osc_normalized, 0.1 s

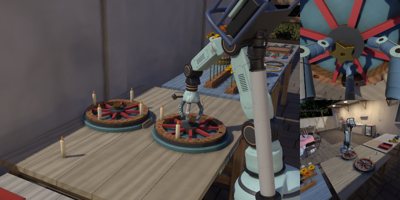R 348 -188 92, 1 6 -100, 17 -98 -6, 73, tips 0 -43 147, 39 22 146, -39 22 146. Base. Camera -209 1285 753, 44 -83 -34, -88 -48 1

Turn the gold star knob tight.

[0.039, -0.033, -0.001, -0.003, -0.017, 0.042, 0.01, 0.000, 0.000, 0.000, 0.000, 0.000, 0.000, 0.000, 0.000, 0.000, 0.000, 0.000, 0.000]
